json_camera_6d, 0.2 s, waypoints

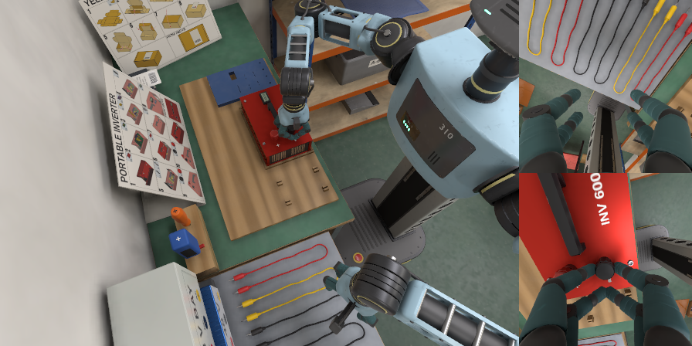R 101 -125 936, 7 43 90, 99 -15 0, 19, tips 17 -19 130, 19 17 131, -19 6 126, -19 -4 126. L 195 260 654, 6 43 90, -72 -60 34, 66, tips 18 41 131, 19 -41 131, -19 -41 131, -19 41 131. Base. Camera 896, -6 -43 -90
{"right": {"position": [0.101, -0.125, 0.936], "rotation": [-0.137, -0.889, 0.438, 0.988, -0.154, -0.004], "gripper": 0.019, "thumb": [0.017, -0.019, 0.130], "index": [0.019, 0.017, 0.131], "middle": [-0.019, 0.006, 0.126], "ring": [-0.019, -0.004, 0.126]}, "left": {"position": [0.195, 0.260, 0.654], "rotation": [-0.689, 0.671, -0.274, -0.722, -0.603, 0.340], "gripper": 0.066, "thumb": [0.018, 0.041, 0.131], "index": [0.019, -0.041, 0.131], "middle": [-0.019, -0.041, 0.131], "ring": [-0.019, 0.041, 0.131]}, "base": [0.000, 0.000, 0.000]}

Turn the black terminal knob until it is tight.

{"right": {"position": [0.100, -0.125, 0.936], "rotation": [-0.054, -0.899, 0.434, 0.997, -0.075, -0.033], "gripper": 0.005, "thumb": [0.018, 0.008, 0.117], "index": [0.019, -0.021, 0.107], "middle": [-0.019, -0.018, 0.110], "ring": [-0.019, 0.020, 0.110]}, "left": {"position": [0.195, 0.260, 0.654], "rotation": [-0.689, 0.671, -0.274, -0.722, -0.603, 0.339], "gripper": 0.066, "thumb": [0.018, 0.042, 0.131], "index": [0.019, -0.041, 0.131], "middle": [-0.019, -0.041, 0.131], "ring": [-0.019, 0.041, 0.131]}, "base": [0.000, 0.000, 0.000]}
